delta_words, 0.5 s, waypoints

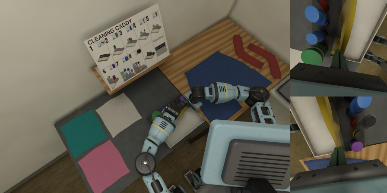R 299 1090 411, -2 100 2, -60 -3 80, 2. L 151 1090 300, -1 100 1, 60 2 -80, 2. Base. Camera 1210, 0 92 40, 100 0 0

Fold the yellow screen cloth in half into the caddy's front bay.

R right 11 down 21 near 15 tipaway 5 tipleft 4 close 2 L right 11 down 19 near 14 tipaway 5 tipleft 4 close 2 B500500500
